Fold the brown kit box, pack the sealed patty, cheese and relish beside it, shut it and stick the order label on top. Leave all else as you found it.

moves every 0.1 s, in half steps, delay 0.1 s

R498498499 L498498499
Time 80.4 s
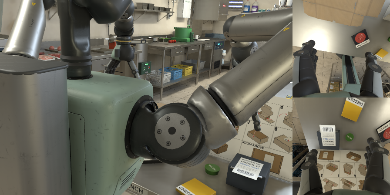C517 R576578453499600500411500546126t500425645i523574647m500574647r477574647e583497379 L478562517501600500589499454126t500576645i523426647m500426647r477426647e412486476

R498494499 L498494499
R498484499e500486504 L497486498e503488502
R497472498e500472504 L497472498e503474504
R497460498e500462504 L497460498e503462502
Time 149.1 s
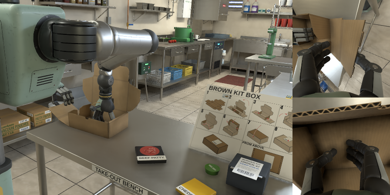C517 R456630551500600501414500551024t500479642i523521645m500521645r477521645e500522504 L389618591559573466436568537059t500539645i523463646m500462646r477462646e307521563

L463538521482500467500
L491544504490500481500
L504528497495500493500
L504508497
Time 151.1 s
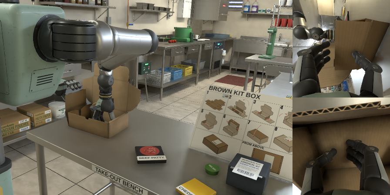C517 R456631551500600501414499551024t500479642i523521645m500521645r477521645e500522504 L414598576586510450491600505059t500539645i523463646m500462646r477462646e306542558

L514498492t500499500
hold
L503500499
hold
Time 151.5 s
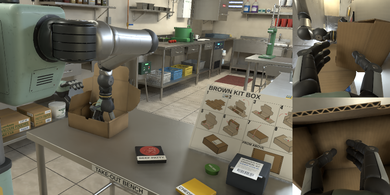C517 R456631551500600501414499551024t500479642i523521645m500521645r477521645e500522504 L415598575586507450494600504059t500539645i523463646m500462646r477462646e307544558

L503504499t500498500i500502500m500502500r500502500
L499526497t500495500i500505500m500505500r500505500
L497550496
L499562497503500506500t500499500i500501500m500501500r500500501
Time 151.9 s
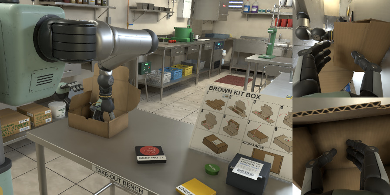C517 R456631551500600501414499551024t500479642i523521645m500521645r477521645e500522504 L415603575586507450494600504049t500533644i523466646m500466646r477465646e308546558

L505560496507500513500t500496500i500503500m500503500r500503500
L508552493512498523500t500509502i500501500m500502500r500502500e517480519
L517528491518500530500t500508502e509456521
L517514489523500538500t500509502r500502500e505444523
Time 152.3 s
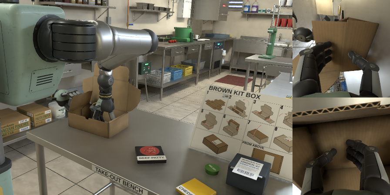C517 R456631551500600500414500551024t500479642i523521645m500521645r477521645e500522504 L416614575584524452480597512045t500530644i523467646m500468647r477466647e311543561

L518510487524500543500t500508502r500503500
L518508487525500546500t500506501
L517510486525502546500r500503500
L517512486527502547500t500501500r500501500
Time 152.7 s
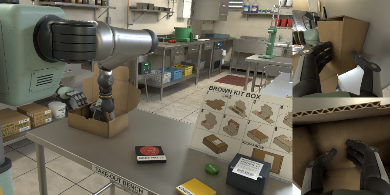C517 R456631551500600501414499551024t500479642i523521645m500521645r477521645e500522504 L419616573572557459451582528052t500537646i523467646m500468646r477467646e313531565

L513512489526502544500t500494499i500502500m500502500r500502500
L515512490526502544500t500491499
L514512492527500547500i500503500
L512510491527500547500t500494499i500504500m500503500r500503500e581460527
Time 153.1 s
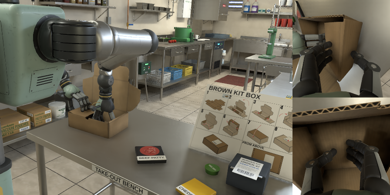C517 R456631551500600500414499551024t500479642i523521645m500521645r477521645e500522504 L421619571548583472428556541047t500533645i523468646m500468646r477468646e323524570

L514510492526500544500i500503500r500502500e592462524
L514512492526502544500t500495499i500503500m500503500r500503500e606470520
L511514492525502541500t500497500r500502500e609474514
L507510495517500528500t500498500i500501500m500501500r500501500e577484506
